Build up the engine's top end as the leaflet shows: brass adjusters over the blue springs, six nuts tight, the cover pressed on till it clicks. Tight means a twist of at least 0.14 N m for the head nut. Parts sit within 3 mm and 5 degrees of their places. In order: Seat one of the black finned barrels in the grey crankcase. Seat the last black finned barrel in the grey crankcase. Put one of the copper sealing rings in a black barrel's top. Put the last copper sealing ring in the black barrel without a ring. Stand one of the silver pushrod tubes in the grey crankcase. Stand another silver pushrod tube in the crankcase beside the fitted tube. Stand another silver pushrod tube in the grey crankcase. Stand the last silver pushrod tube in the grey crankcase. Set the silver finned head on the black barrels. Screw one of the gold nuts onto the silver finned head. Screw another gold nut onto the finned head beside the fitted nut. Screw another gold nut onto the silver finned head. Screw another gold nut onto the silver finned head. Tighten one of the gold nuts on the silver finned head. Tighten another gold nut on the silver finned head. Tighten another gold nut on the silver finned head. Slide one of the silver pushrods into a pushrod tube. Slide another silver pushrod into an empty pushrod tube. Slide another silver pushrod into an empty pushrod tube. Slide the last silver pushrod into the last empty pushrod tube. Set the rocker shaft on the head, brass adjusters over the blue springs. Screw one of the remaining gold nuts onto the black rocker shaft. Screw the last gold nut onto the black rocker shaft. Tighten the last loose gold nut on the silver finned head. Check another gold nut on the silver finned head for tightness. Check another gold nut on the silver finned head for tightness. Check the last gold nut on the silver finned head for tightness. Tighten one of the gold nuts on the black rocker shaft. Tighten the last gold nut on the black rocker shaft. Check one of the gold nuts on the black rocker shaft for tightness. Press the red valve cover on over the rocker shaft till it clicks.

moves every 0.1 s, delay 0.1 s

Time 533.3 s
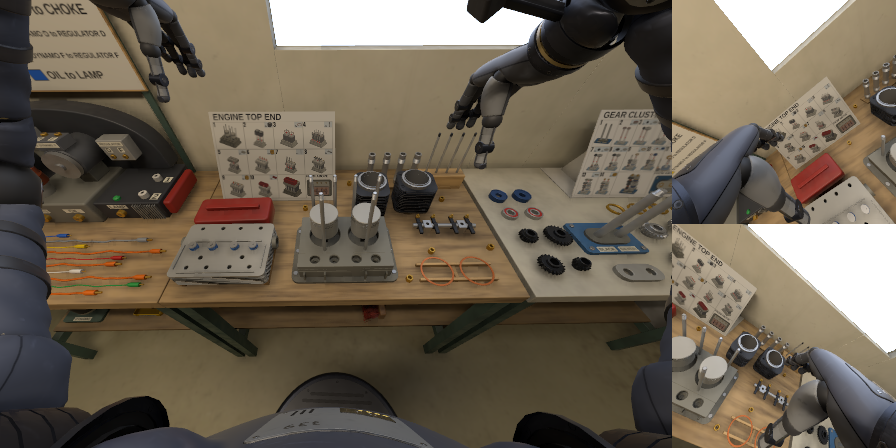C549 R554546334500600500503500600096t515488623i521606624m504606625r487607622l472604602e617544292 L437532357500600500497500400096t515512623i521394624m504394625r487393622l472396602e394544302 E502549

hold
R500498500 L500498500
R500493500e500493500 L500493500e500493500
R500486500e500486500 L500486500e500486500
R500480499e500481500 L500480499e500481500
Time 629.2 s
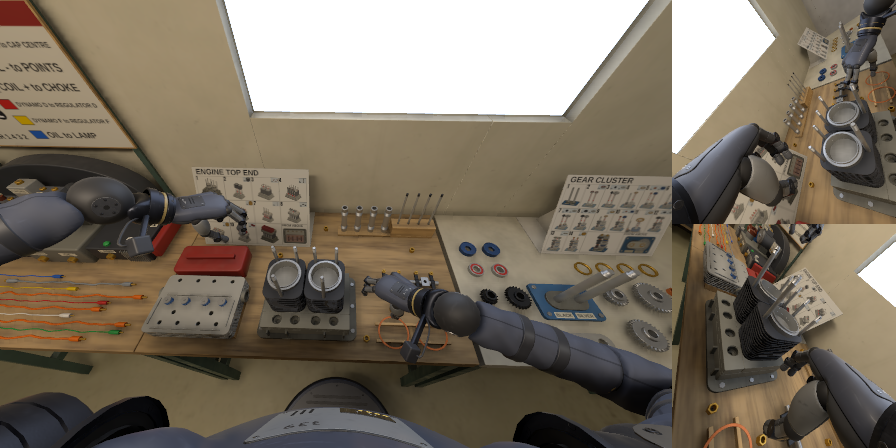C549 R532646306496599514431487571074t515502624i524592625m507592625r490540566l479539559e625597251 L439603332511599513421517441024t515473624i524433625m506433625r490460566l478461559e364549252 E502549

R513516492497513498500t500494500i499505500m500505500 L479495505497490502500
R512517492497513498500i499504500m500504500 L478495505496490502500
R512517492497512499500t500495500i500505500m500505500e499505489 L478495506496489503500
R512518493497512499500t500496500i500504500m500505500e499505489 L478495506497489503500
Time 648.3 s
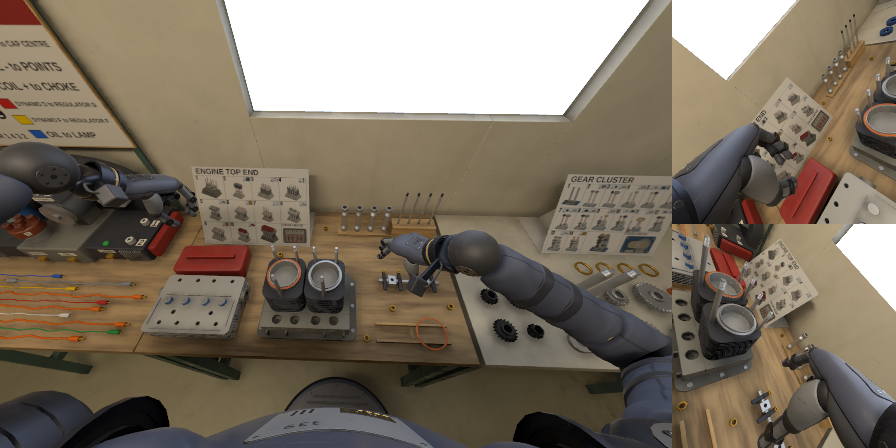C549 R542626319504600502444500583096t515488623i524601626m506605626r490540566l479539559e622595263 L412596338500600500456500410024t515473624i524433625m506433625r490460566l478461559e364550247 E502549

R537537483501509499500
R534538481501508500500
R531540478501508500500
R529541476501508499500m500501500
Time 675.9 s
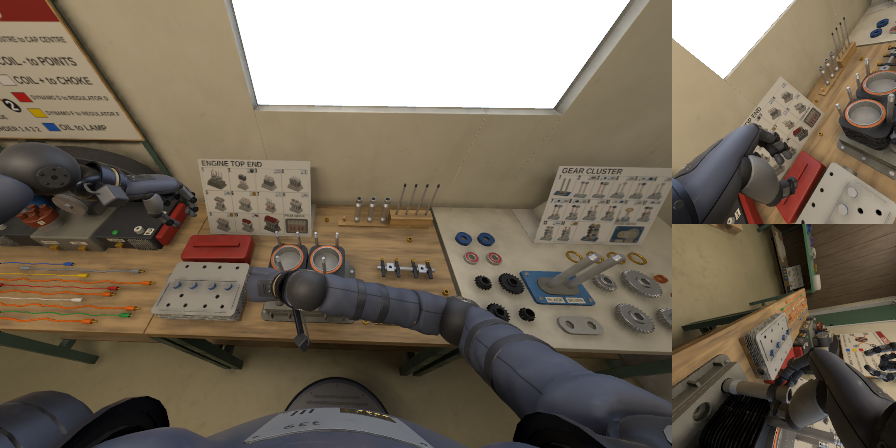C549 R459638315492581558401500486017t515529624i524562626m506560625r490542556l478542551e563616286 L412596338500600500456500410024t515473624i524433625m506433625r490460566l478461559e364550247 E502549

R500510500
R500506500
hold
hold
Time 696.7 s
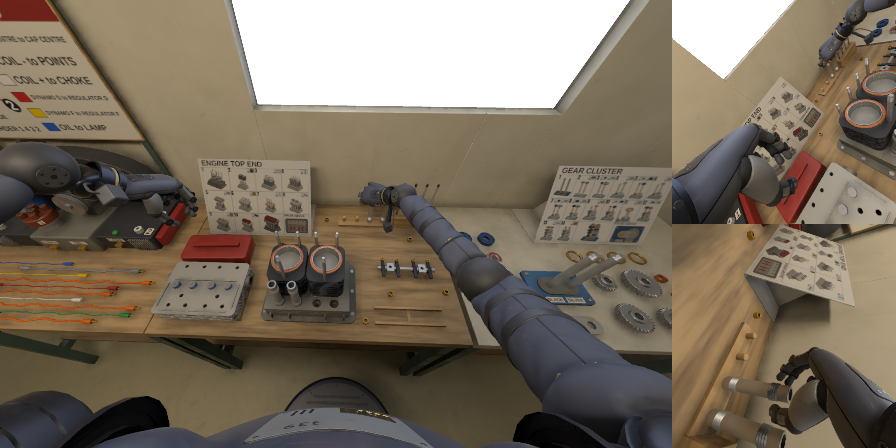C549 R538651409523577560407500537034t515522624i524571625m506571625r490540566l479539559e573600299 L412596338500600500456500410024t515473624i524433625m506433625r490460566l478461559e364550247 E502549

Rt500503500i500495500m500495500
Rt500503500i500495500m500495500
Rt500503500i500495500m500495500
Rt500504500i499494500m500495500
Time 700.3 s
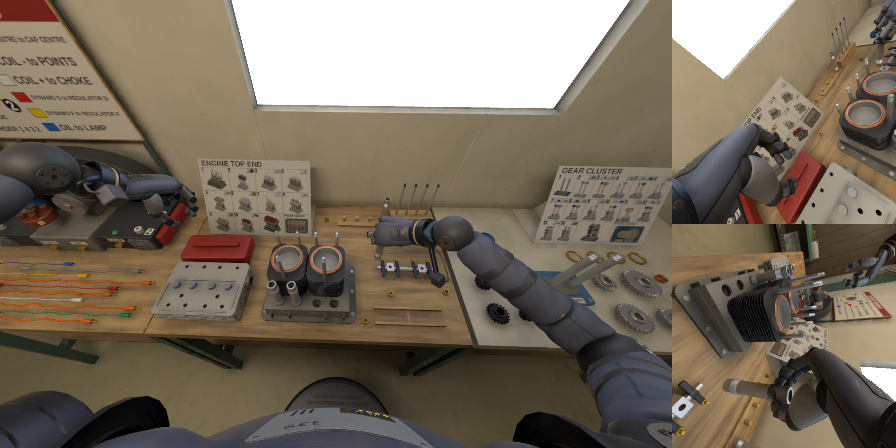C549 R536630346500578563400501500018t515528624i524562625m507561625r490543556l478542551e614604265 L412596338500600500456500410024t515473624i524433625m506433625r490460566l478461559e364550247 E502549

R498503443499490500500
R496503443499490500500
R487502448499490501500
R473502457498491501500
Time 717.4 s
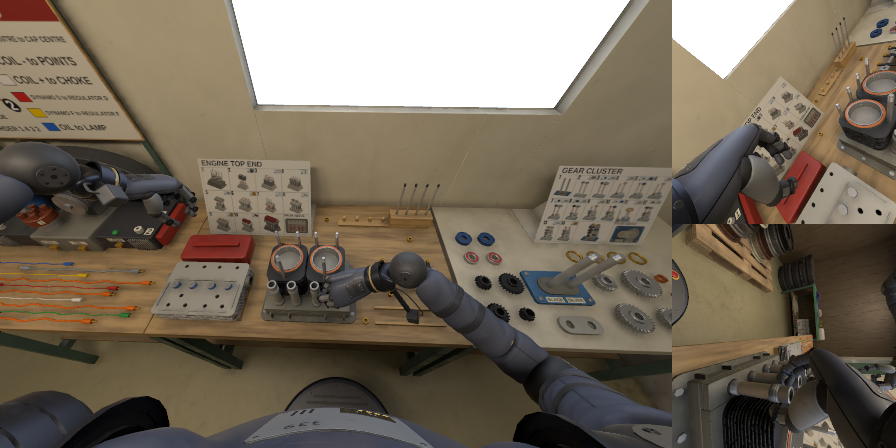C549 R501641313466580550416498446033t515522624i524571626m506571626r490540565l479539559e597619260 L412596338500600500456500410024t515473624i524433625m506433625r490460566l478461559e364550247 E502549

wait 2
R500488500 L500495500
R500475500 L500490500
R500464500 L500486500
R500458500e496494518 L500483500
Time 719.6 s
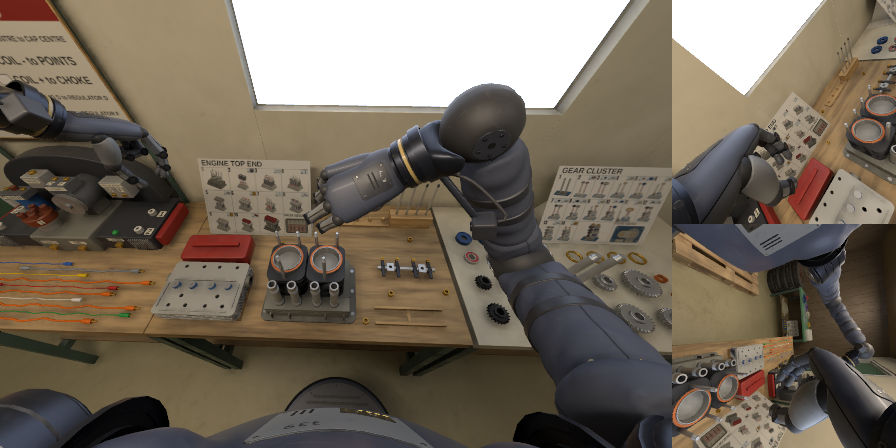C549 R501567313466580550416498445033t515522624i524571626m506571626r490540566l479539559e585588303 L412567338500600500456500410024t515473624i524433625m506433625r490460566l478461559e365545251 E502549

hold
R500500500
B500500498
B500500492
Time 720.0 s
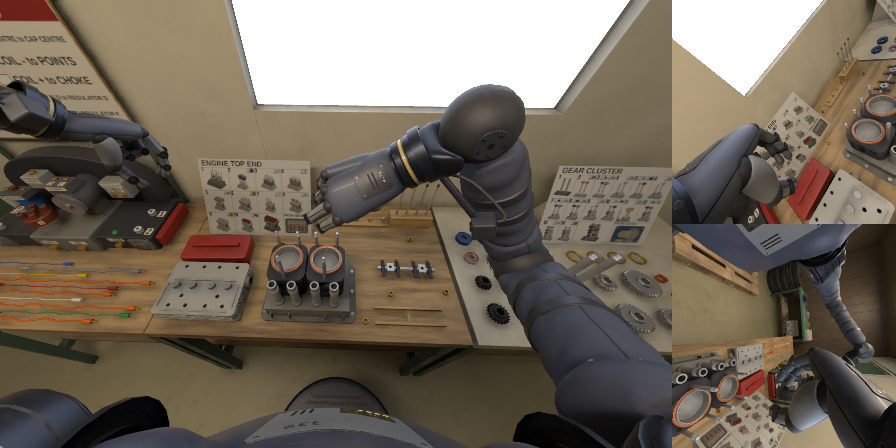C549 R501567313466580550416498446033t515522624i524571626m506571626r490540566l479539559e585588303 L412567338500600500456500410024t515473624i524433625m506433625r490460566l478461559e364545251 E502549

B500500482
B500500472
L502499501 B500500463
R502500500 B500500454
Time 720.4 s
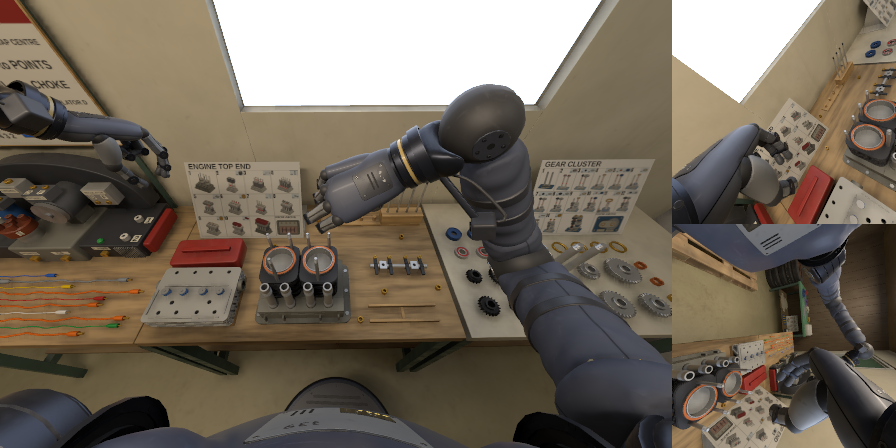C549 R501567313466580550416498446033t515522624i524571626m506571626r490540566l479539559e584588304 L412567338500600500456500410024t515473624i524433625m506433625r490460566l478461559e364545249 E502549

R502500500 B500500447
L501500500 B500500440
B500500434
L502500500 B500500429
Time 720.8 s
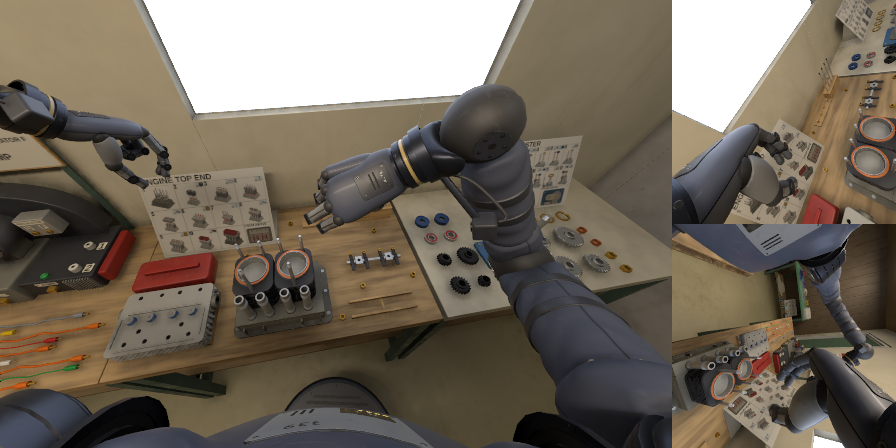C549 R501567313466580550416498446033t515522624i524571626m506571626r490540566l479539559e583588305 L412567339500600500456500410024t515473624i524433625m506433625r490460566l478461559e364545248 E502549

B500500425
B500500421
B500500419
B500500418
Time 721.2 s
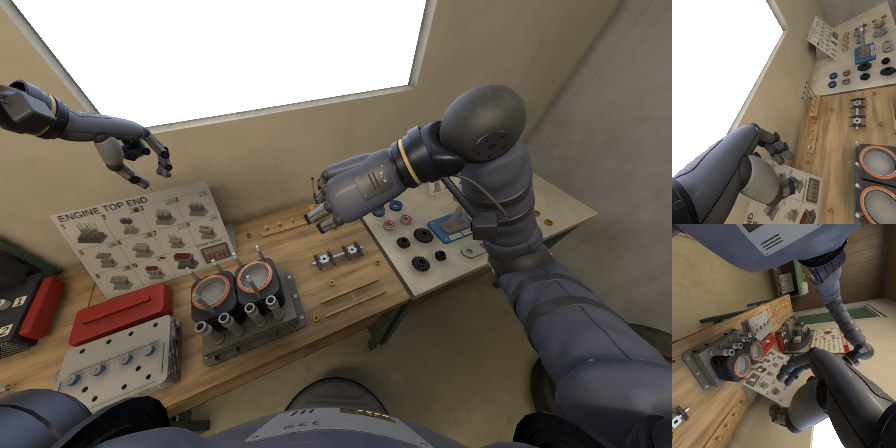C549 R501567313466580550416498446033t515522624i524571626m506571626r490540566l479539559e582588305 L412567339500600500456500410024t515473624i524433625m506433625r490460566l478461559e364545247 E502549

B500500418
B500500419
B500500422
B500500426
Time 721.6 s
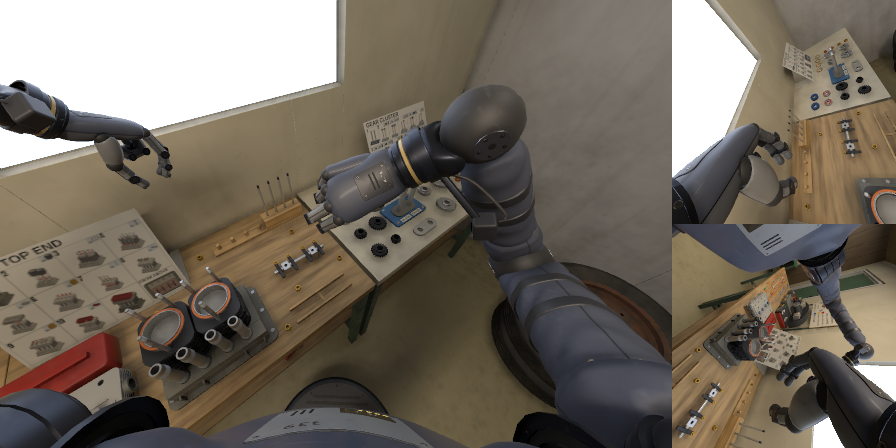C549 R501567313466580550416498446033t515522624i524571626m506571626r490540566l479539559e582588305 L412567339500600500456500410024t515473624i524433625m506433625r490460566l478461559e364544247 E502549

B500500430
B500500435
B500500442
B500500450
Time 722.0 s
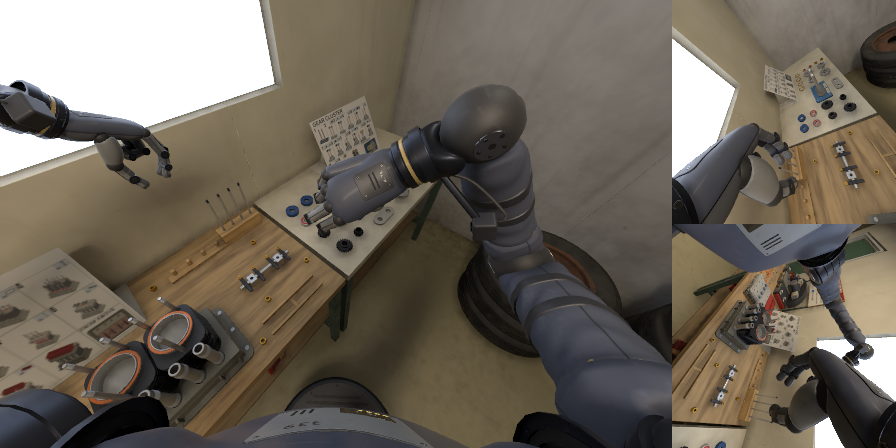C549 R501567313466580550416498446033t515522624i524571626m506571626r490540566l479539559e583588305 L412567339500600500456500410024t515473624i524433625m506433625r490460566l478461559e364544249 E502549

L499500499 B500500458
B500500466
B500500475
L499499499 B500500484
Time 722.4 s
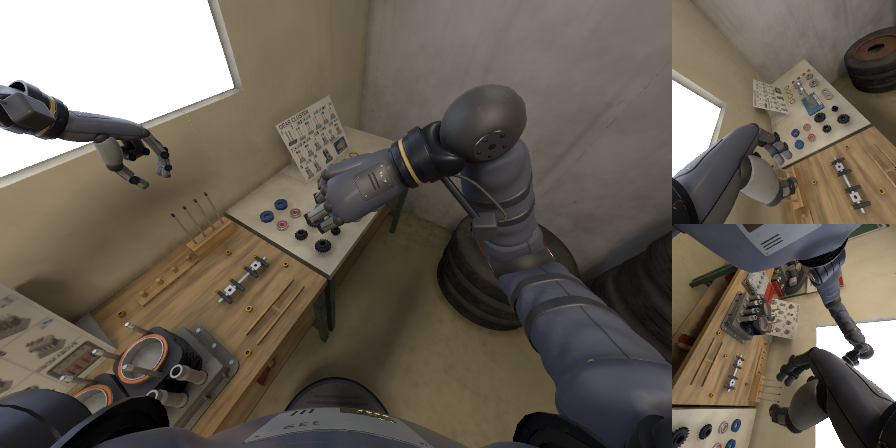C549 R501567313466580550416498446033t515522624i524571626m506571626r490540566l479539559e584588304 L412567339500600500456500410024t515473624i524433625m506433625r490460566l478461559e364545250 E502549

R499500500 L498500499 B499500494
L498500499 B494500499
B484500501
R499499497 B472500501
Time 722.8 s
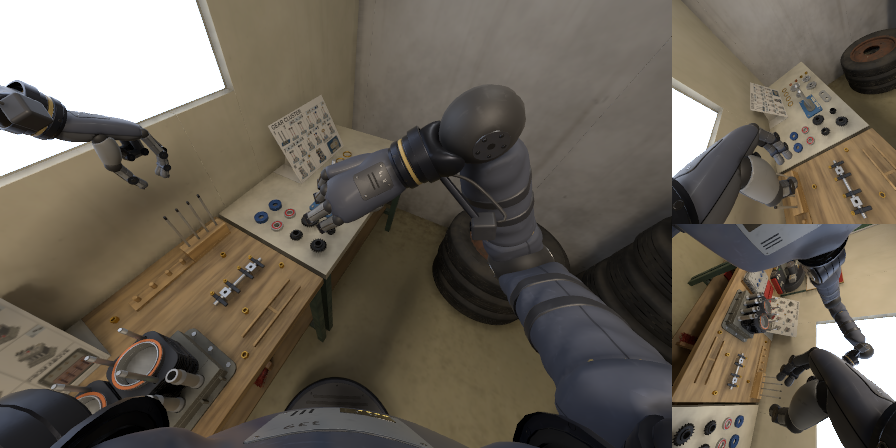C550 R501567313466580550416498446033t515522624i524571626m506571626r490540566l479539559e585588303 L412567338500600500456500410024t515473624i524433625m506433625r490460566l478461559e364545251 E502549

B461500500
B451500500
B443500500
B438500500
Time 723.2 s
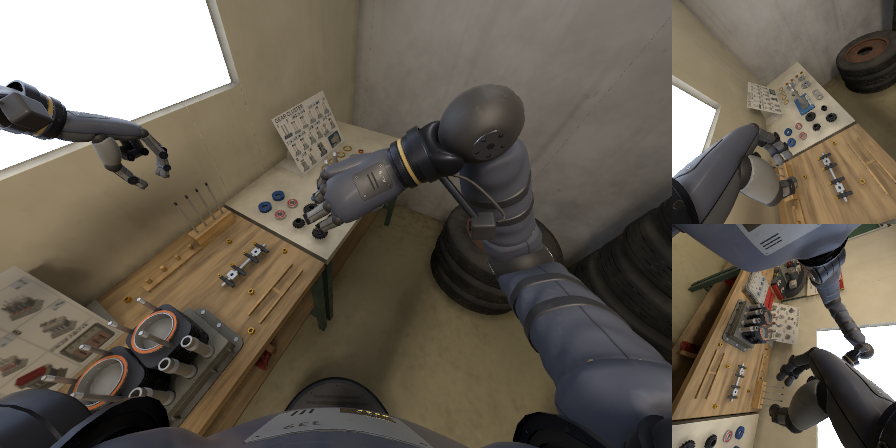C549 R501567313466580550416498445033t515522624i524571626m506571626r490540566l479539559e585588306 L412567338500600500456500410024t515473624i524433625m506433625r490460566l478461559e364545254 E502549

B435500500
B434500500
B435500500
B438500500
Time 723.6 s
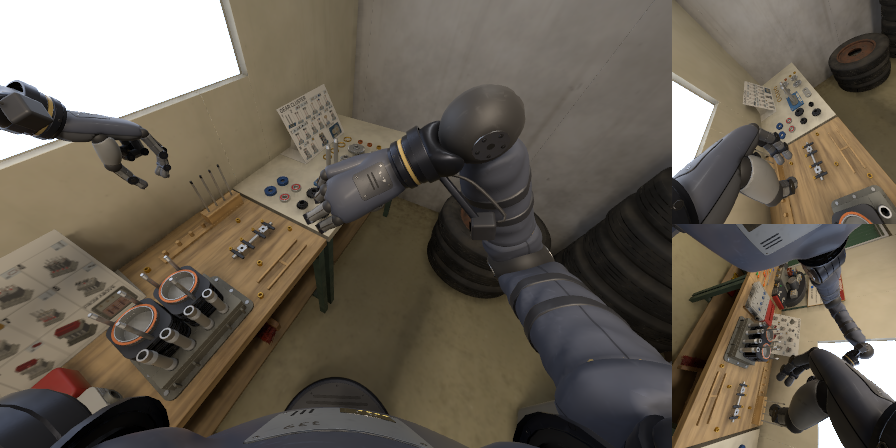C549 R501567313466580550416498446033t515522624i524571626m506571626r490540566l479539559e585588307 L412567338500600500456500410024t515473624i524433625m506433625r490460566l478461559e365545255 E502549

B444500500
B452500500
B461500500
B471500500
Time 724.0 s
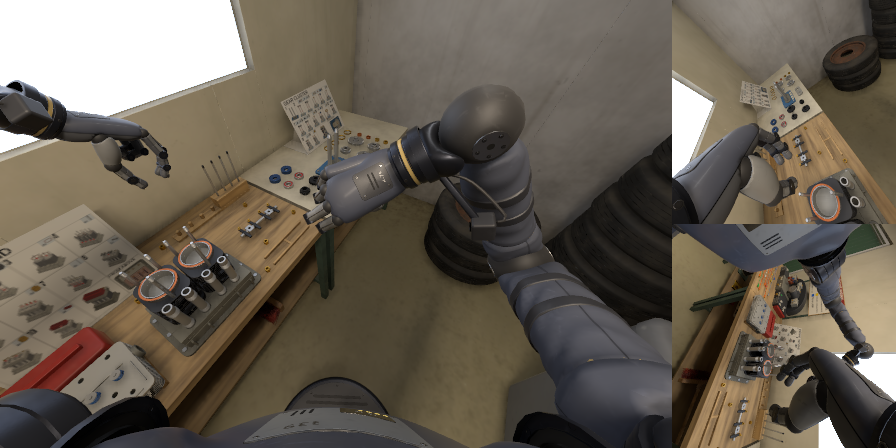C549 R501567314466579550416499446033t515522624i524571626m506571626r490540566l479539559e585589306 L412567339500600500456500410024t515473624i524433625m506433625r490460566l478461559e365545254 E502549

B482500500
hold
B500500505
B501500513
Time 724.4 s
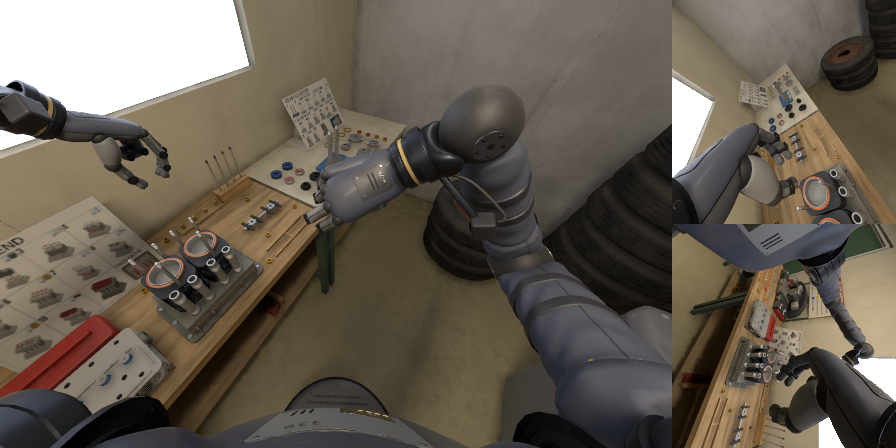C549 R501567314466579550416499446033t515522624i524571626m506571626r490540566l479539559e585589304 L412567339500600500456500410024t515473624i524433625m506433625r490460566l478461559e364545252 E502549

B500500522
B500500529
L498499496 B500500536
R499499498 B500500544
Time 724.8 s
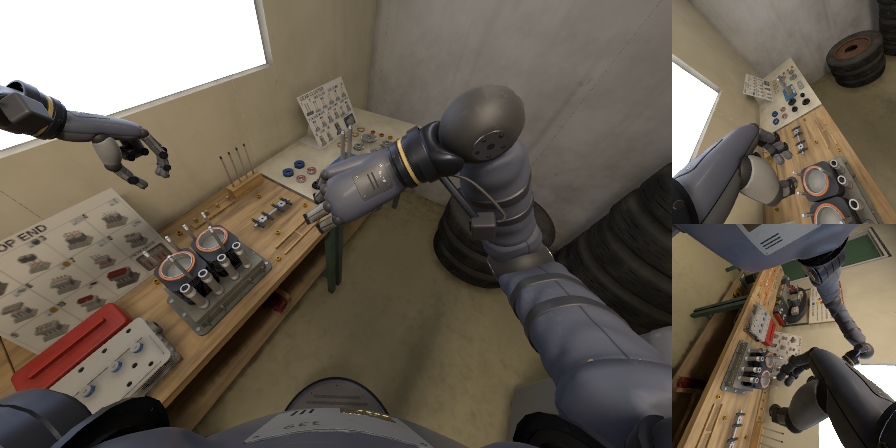C549 R501567314466580550416498446033t515522624i524571626m506571626r490540566l479539559e586588302 L412567338500600500456500410024t515473624i524433625m506433625r490460566l478461559e365545253 E502549

B500500550
L500500501 B500500556
R499500500 B500500562
L499499498 B500500568
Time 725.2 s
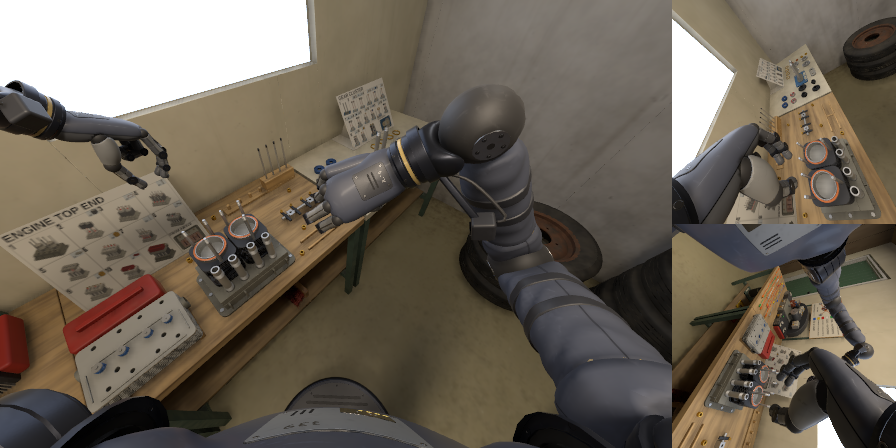C549 R501567313466580550416498446033t515522624i524571626m506571626r490540566l479539559e585588303 L412567338500600500456500410024t515473624i524433625m506433625r490460566l478461559e364545251 E502549

B500500572
B500500575
B500500578
B500500581
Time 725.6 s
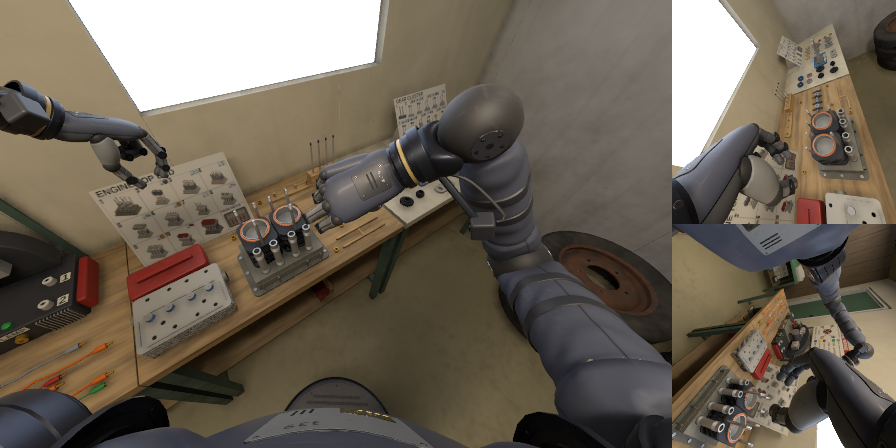C549 R501567313466580550416498446033t515522624i524571626m506571626r490540566l479539559e587588301 L412567338500600500456500410024t515473624i524433625m506433625r490460566l478461559e366545255 E502549

L500500499 B500500583
B500500584
B500500584
B500500584
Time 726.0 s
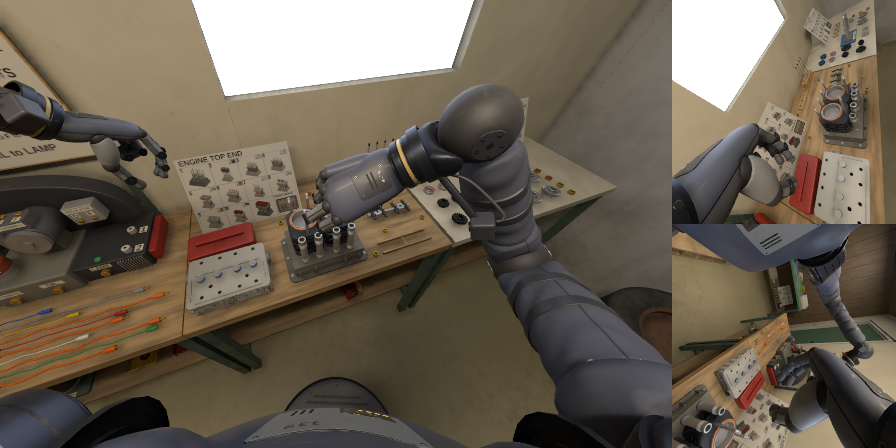C549 R501567313466580550416498446033t515522624i524571626m506571626r490540566l479539559e587588300 L411567338500600500456500410024t515473624i524433625m506433625r490460566l478461559e366545255 E502549

B500500582
B500500580
B500500577
B500500573
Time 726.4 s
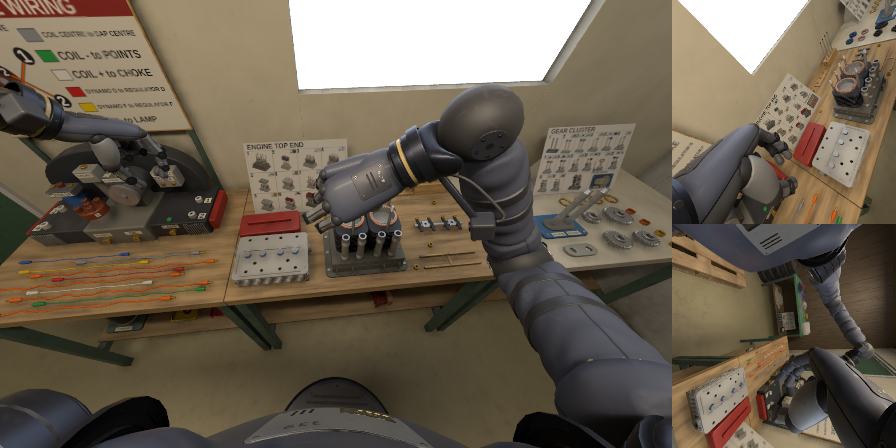C549 R501567313466580550416498446033t515522624i524571626m506571626r490540566l479539559e587588301 L411567338500600500456500410024t515473624i524433625m506433625r490460566l478461559e365545255 E502549

B500500568
B500500563
R501500500 B500500558
B500500552
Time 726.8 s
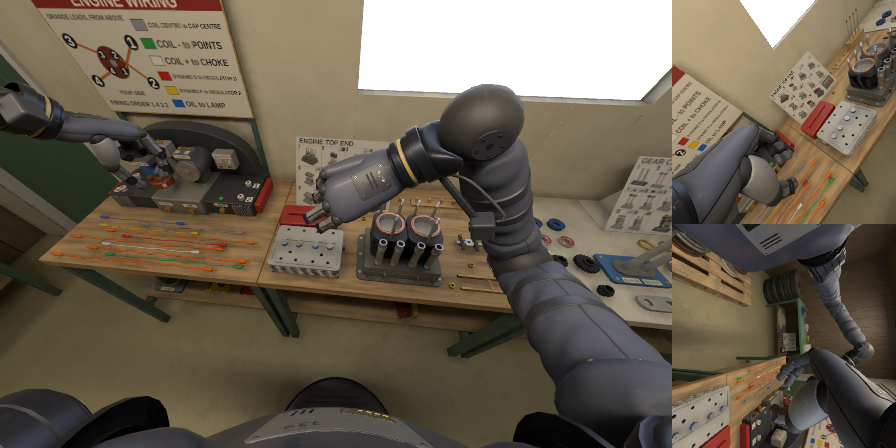C549 R501567313466580550416498446033t515522624i524571626m506571626r490540566l479539559e587588301 L411567338500600500456500410024t515473624i524433625m506433625r490460566l478461559e365545254 E502549

B500500546
R501500500 L501500500 B500500538
L502500501 B500500531
B500500523
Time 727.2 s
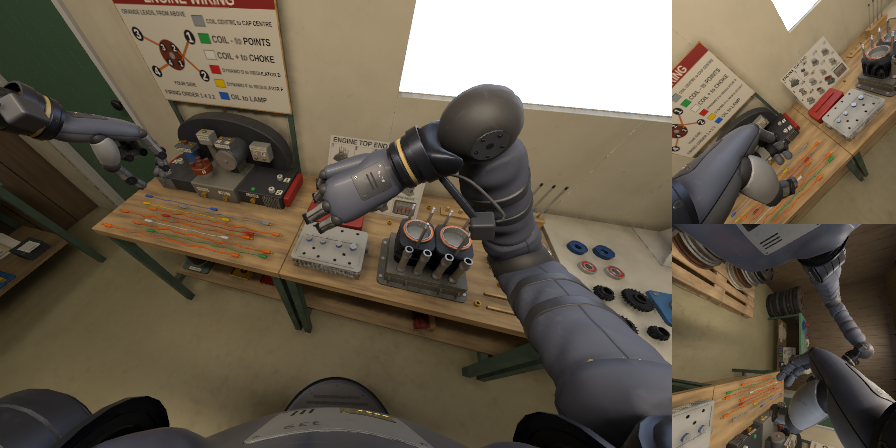C549 R501567313466580550416498446033t515522624i524571626m506571626r490540566l479539559e586588302 L412567338500600500456500410024t515473624i524433625m506433625r490460566l478461559e365545252 E502549

B500500515
R502500500 B500500507
L501499500
hold
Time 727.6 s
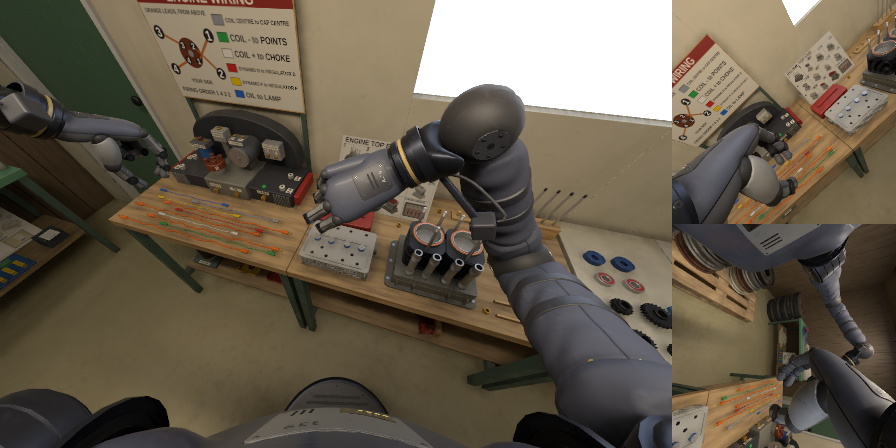C549 R501567313466580550416498446033t515522624i524571626m506571626r490540566l479539559e585588303 L412567338500600500456500410024t515473624i524433625m506433625r490460566l478461559e365545251 E502549

hold
L500500500
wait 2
R500501500
R500505500e500505500 L500504500e500505500
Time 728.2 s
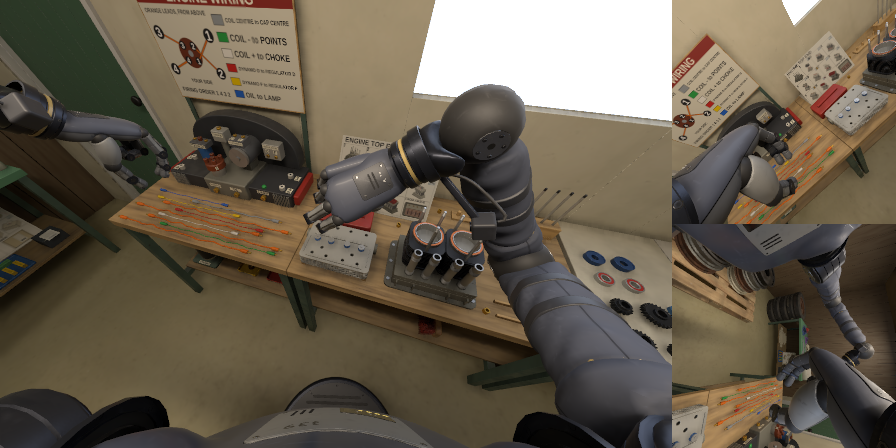C549 R501567313466580550416498446033t515522624i524571626m506571626r490540566l479539559e585588303 L412567338500600500456500410024t515473624i524433625m506433625r490460566l478461559e365545251 E502549

R501511500e500511500 L500511500e500512500
R500518500e500518500 L500519500e500518500
R500523500e501522499 L500524500e500521499
R500526500e501525498 L500526500e500523499
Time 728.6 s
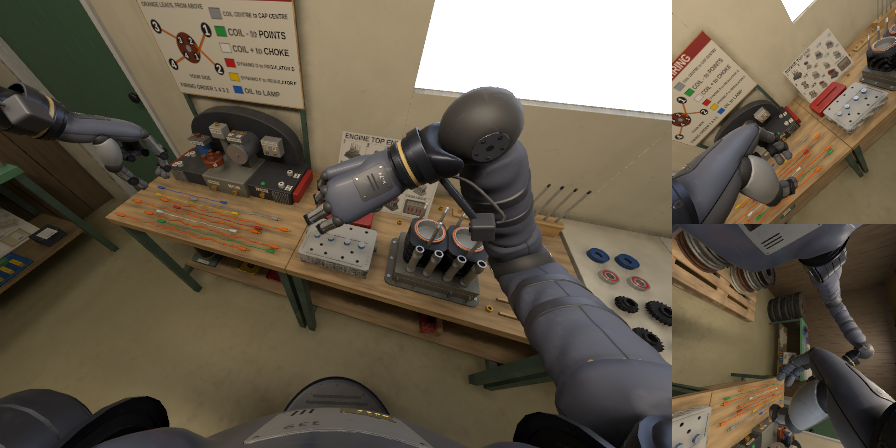C549 R501568313466580550416498446033t515522624i524571626m506571626r490540566l479539559e585588303 L412568338500600500456500410024t515473624i524433625m506433625r490460566l478461559e364544251 E502549

R500525500e501524498 L500524500e500523499
R500522500e500522499 L501522500e500521500
R500519500e500519501 L501519500e500520500
R500520500e500520501 L500520499e500521500
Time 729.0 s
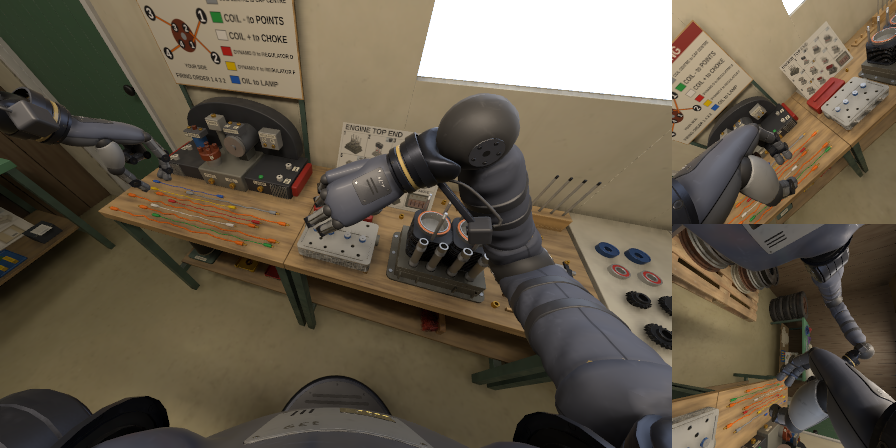C549 R501569314466580550416498446033t515522624i524571626m506571626r490540566l479539559e585589302 L412569338500600500456500410024t515473624i524433625m506433625r490460566l478461559e364544251 E502549

R501521500e500522500 L500521500e500522500
R501521499e500522500 L500521500e500521500
R500521499e499521500 L500520500e500521500
R500520500e500520500 L500520500e500521500
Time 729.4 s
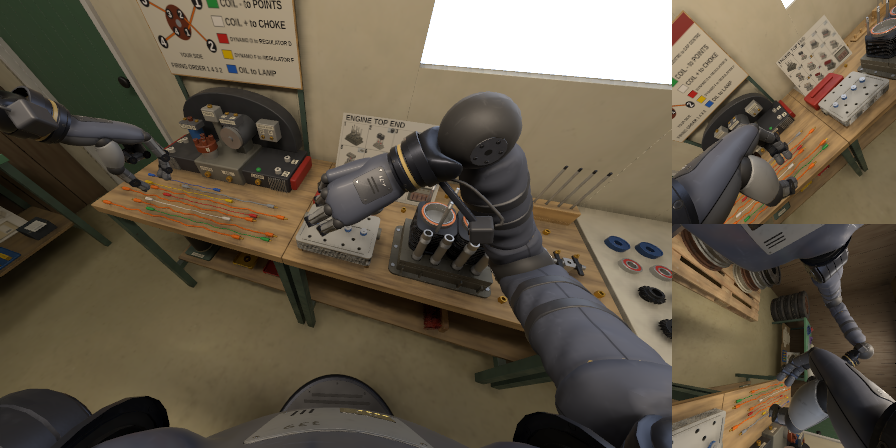C549 R501569313466580550416498446033t515522624i524571626m506571626r490540566l479539559e586588302 L412568338500600500456500410024t515473624i524433625m506433625r490460566l478461559e364544251 E502549

R500518500e499518501 L500519500e500520500
R500513500e498515504 L500513500e500518501
R500506500 L500506500
hold
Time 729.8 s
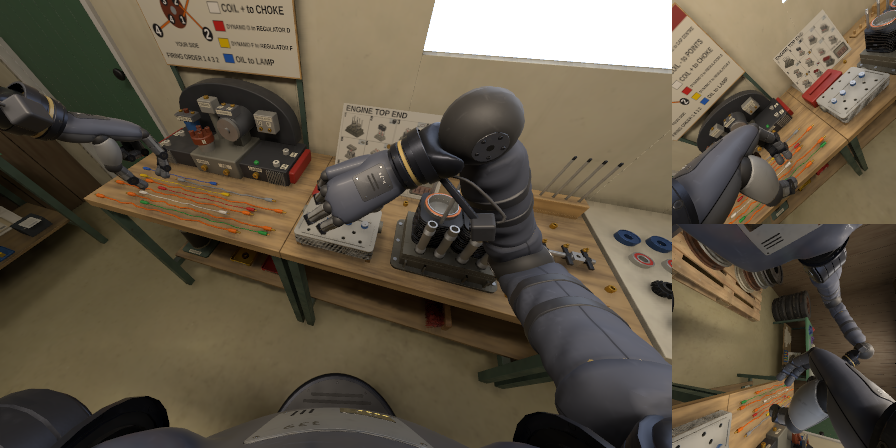C549 R501567313466580550416498445033t515522624i524571626m506571626r490540566l479539559e585588303 L412567338500600500456500410024t515473624i524433625m506433625r490460566l478461559e364544251 E502549

L501499499
hold
hold
R500501500
Lt500503501i500496501m500502499
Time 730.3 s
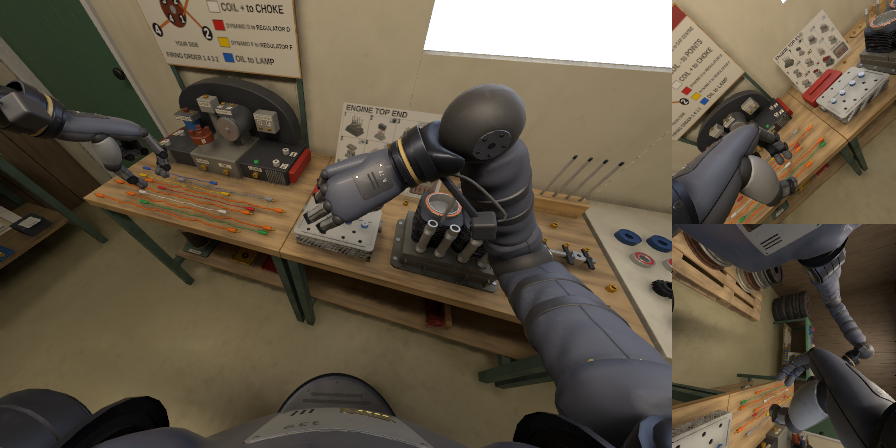C549 R501567314466580550416498446033t515522624i524571626m506571626r490540566l479539559e585588303 L412567338500600500456500410024t515473624i524433625m506433625r490460566l478461559e364545251 E502549

Lt500513502i498484503m499513489
Lt500527501i497471501m499519473
Lt500532498i494469497m500519458
Lt500525497i494479496m501509467
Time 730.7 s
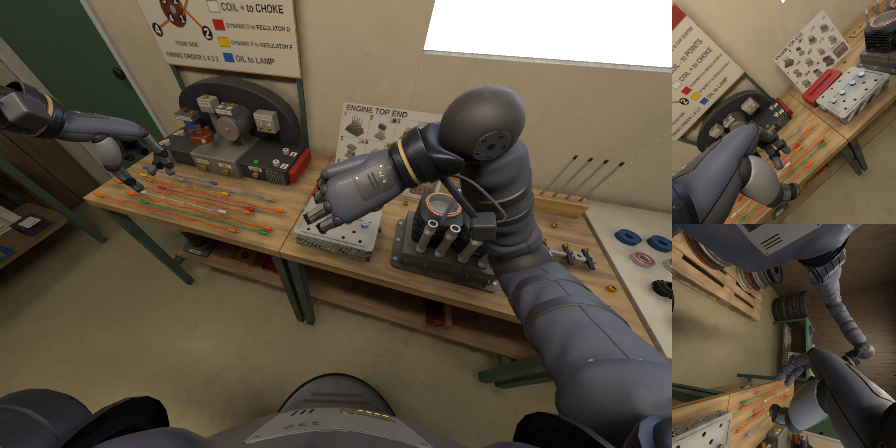C549 R501567313466580550416498446033t515522624i524571626m506571626r490540566l479539559e585588303 L412567338500600500456500410040t515487626i522416628m505448611r490460566l478461559e364545251 E502549

Li495490497m501503482
Lm500501494
Lm500500496
Li499501500m500499497
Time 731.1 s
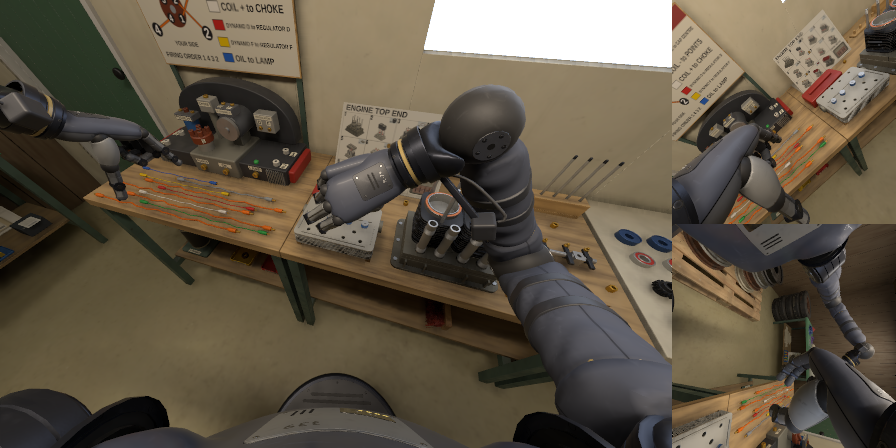C549 R501567313466580550416498446033t515522624i524571626m506571626r490540566l479539559e585588303 L412567338500600500456500410070t515511623i516394624m506457577r490460566l478461559e365545251 E502549

R502504504498506501500 L504504503i500501500
R504510509496513503500t500499500i500501500m500501500 L509509507500499499500t501499500i500501500
R505513512495517504500 L514513511
R506513512495518504500m500501500 L517515513500499498500t500498501i500502501
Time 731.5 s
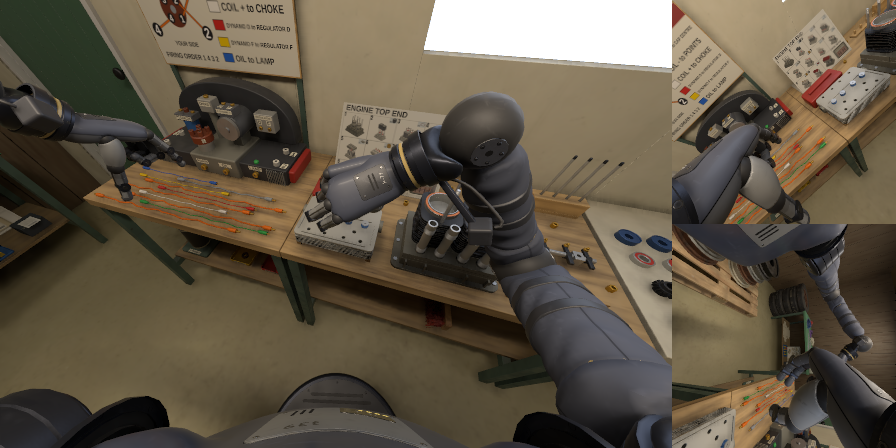C549 R502569315469580551412495454034t515522624i524571626m506571626r490540566l479539559e587590301 L414569340501600500456500410070t515511623i515396624m506456575r490460566l478461559e365544252 E502549

R506513512495518504500 L518516514500499498500
R505513512495518504500t501499500i500501500m500501500 L517516514500498498500t500498501i500502501
R505513512495518503500 L517516514500498498500
R505512512495518503500t500498500i500501500m500501500 L518516514500498498500t500497501i500502501
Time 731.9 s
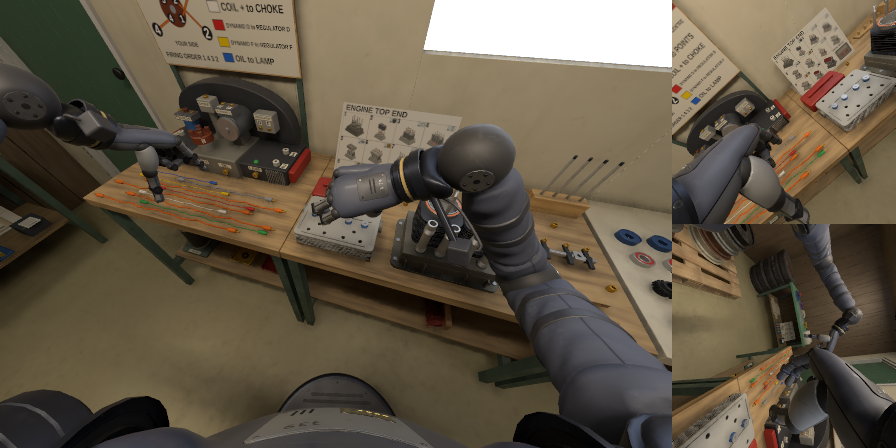C549 R504575321478583551403487480036t515521624i524572626m506572626r490540566l479539559e590595297 L421575346503600500458501409067t515509624i515398625m506456575r490460566l478461559e366542258 E502549

R505512513495518504500t500499500e499512492 L518517514500499498500t500494501i500505501m500500499
R505513513495518504500t500499500i500501500m500501500e497513491 L518516514500499498500t500499500i500501500m500500499
R505513512495518504500t500499500 L518516514500498498500t500494501i500506501
R505512512495518504500i500501500m500501500 L518516514t500501500i500501500m500500501
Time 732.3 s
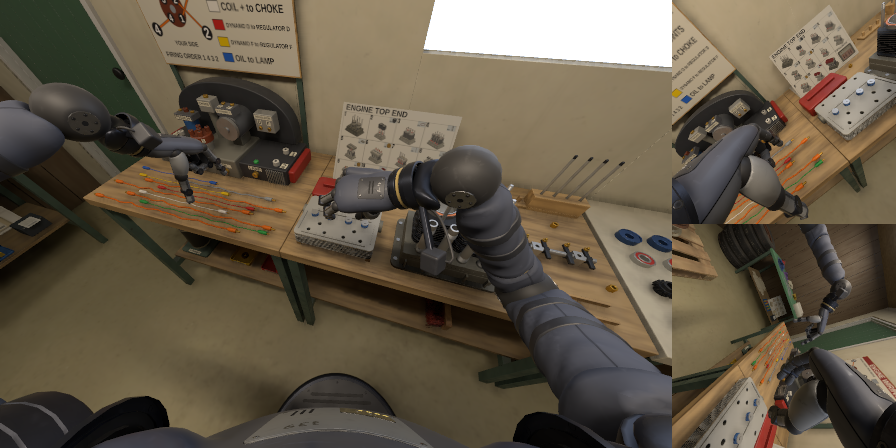C549 R507581326487586549402481508038t515520624i524573626m506573626r490540566l479539559e590600293 L429582352506600499460502409060t515505625i515402626m506456574r490460566l478461559e369541266 E502549

R505513512495518503500t500499500 L518517514500499498500t500497501i500504501m500500501
R506513513495518503500t500499500i500501500m500501500 L518516515500498498500t500502499i500499499
R506513513495518504500t500499500 L517516515500498498500t500498500i500503500
R505512513495518504500t500499500i500501500m500501500 L517516514t500485502i500516502m500500497r500500498l501500498
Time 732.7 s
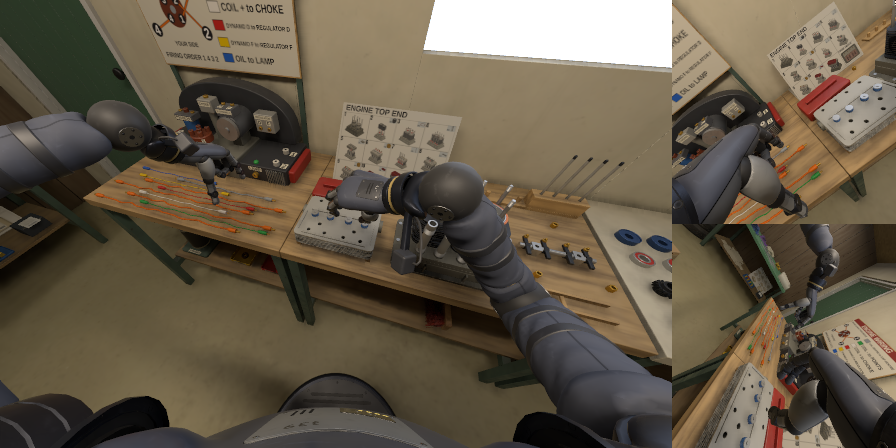C549 R510587332495589544409478535040t515519624i524574626m506574626r490540566l479539559e588604290 L437590358509600499462502408057t515503625i515405626m506456575r490460566l478461559e373540274 E502549

R505512513495518503500t500499500 L518516513501499498500t500498499i500500499m500500499r499500500l501500501e511498518
R505512513495518503500t500498500i500502500m500501500 L518516514501498498500t500493500i500507500m500500499r500500499l501500500
R506513513495518503500t500499500 L518516514500498498500t500509498i500491498m500500502r500500501l500500501
R506513513495518504500t500499500m500501500 L518517514500498498500t500501500i500500499m500500501
